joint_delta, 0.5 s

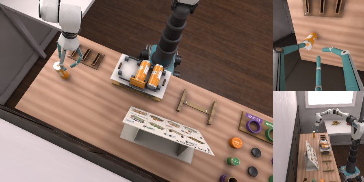R joints 95 84 -97 99 -108 77 147, 505 -533 168, 25 -24 -94, 64 77 -2, 52, tips 0 -58 199, 17 10 199, -17 10 200. Torso joints 428. Base. Camera 871 -183 991, -35 1 -94, -18 98 7

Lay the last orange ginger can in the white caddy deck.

R489495510426508497518499i500501499m500500500 B500500500
